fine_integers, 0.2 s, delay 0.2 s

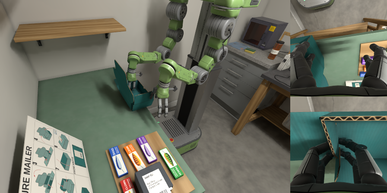R 495 -85 839, 17 -1 -99, -3 100 -2, 0, tips 18 -8 145, 18 5 144, -18 6 145, -18 -8 146. L 442 244 927, 11 -5 -99, 20 98 -2, 126, tips 18 84 138, 18 -80 142, -18 -75 143, -18 80 142. Base. Camera 831 803 1550, -37 -68 -64, -89 44 4
49505,-8538,83935,-524,29749,-261,0,1806,-779,14518,1842,539,14434,-1842,567,14517,-1842,-798,14622,44180,24393,92705,3061,30129,-538,12610,1816,8427,13828,1842,-8050,14175,-1842,-7495,14344,-1842,7998,14205,0,0,0

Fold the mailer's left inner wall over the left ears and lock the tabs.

49146,-8476,82141,-493,29812,-99,37,1808,559,14025,1842,-1007,13709,-1842,-1039,13720,-1842,1103,13706,46565,22855,93429,4014,29945,28,10823,1816,6512,14902,1842,-5969,15009,-1842,-5531,15125,-1842,5851,15042,2,2,-1
